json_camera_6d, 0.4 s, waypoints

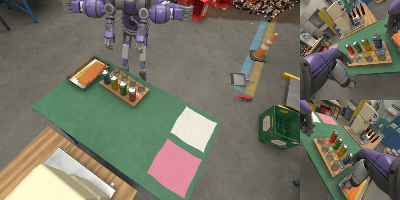R -275 -406 1168, -7 53 85, -11 84 -53, 64, tips 15 7 125, 21 86 126, 4 86 126, -12 86 121. L -81 -381 1166, -6 54 84, 11 -83 54, 63, tips 15 -8 125, 21 -85 126, 4 -86 125, -13 -87 121. Base. Camera 1035, 6 -53 -85
{"right": {"position": [-0.275, -0.406, 1.168], "rotation": [0.991, 0.133, -0.004, -0.115, 0.837, -0.535], "gripper": 0.064, "thumb": [0.015, 0.007, 0.125], "index": [0.021, 0.086, 0.126], "middle": [0.004, 0.086, 0.126], "ring": [-0.012, 0.086, 0.121]}, "left": {"position": [-0.081, -0.381, 1.166], "rotation": [-0.992, -0.129, 0.008, 0.113, -0.835, 0.539], "gripper": 0.063, "thumb": [0.015, -0.008, 0.125], "index": [0.021, -0.085, 0.126], "middle": [0.004, -0.086, 0.125], "ring": [-0.013, -0.087, 0.121]}, "base": [0.000, 0.000, 0.000]}

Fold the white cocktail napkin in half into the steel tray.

{"right": {"position": [-0.275, -0.406, 1.167], "rotation": [0.991, 0.132, -0.003, -0.114, 0.838, -0.534], "gripper": 0.064, "thumb": [0.015, 0.007, 0.125], "index": [0.021, 0.086, 0.126], "middle": [0.004, 0.086, 0.126], "ring": [-0.012, 0.087, 0.121]}, "left": {"position": [-0.081, -0.381, 1.167], "rotation": [-0.992, -0.127, 0.008, 0.111, -0.835, 0.539], "gripper": 0.063, "thumb": [0.015, -0.008, 0.125], "index": [0.021, -0.085, 0.126], "middle": [0.004, -0.085, 0.125], "ring": [-0.013, -0.086, 0.122]}, "base": [0.014, 0.046, -0.024]}
